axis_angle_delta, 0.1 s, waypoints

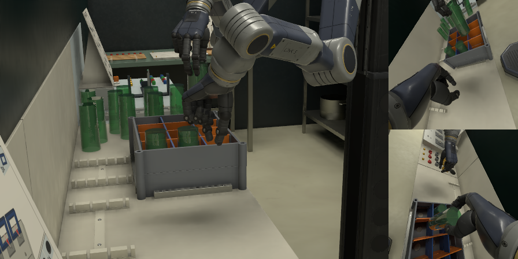R 442 165 277, 0 0 -100, 50 87 0, 42, tips 15 19 124, 24 75 125, 7 76 125, -10 43 55, -22 42 51. L 465 456 192, 0 0 -100, -42 91 0, 5, tips 15 -32 124, 16 -61 125, 6 -43 74, -10 -40 66, -21 -39 60. Base. Camera 653 1382 475, -15 -95 -27, -99 17 -3

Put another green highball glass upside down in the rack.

right position: -3.2 5.4 -0.8; rotation: 0.53 -0.29 0.79 0.3; gripper: 2.8; thumb: 0.1 1.9 -0.4; index: -0.1 -0.9 -0.2; middle: 0.0 -1.1 -0.3; ring: 0.0 -0.1 0.0; little: 0.1 -0.1 0.1
left position: 0.0 -0.1 0.0; gripper: 0.5; thumb: 0.0 0.0 0.0; index: -0.1 0.1 0.0; middle: 0.0 0.0 0.0; ring: 0.0 0.0 0.0; little: 0.0 0.0 0.0
base: 0.0 0.0 0.0
